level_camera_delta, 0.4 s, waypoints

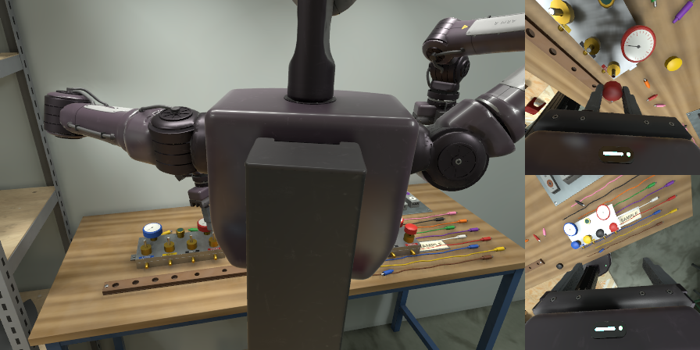R 434 329 861, 0 100 0, 99 0 -14, 110. L -129 557 870, 17 98 -11, 54 0 84, 34. Base. Camera 673, 0 42 91, 100 -1 0

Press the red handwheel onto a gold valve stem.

R500500500 L494512505500500500489 B500500500
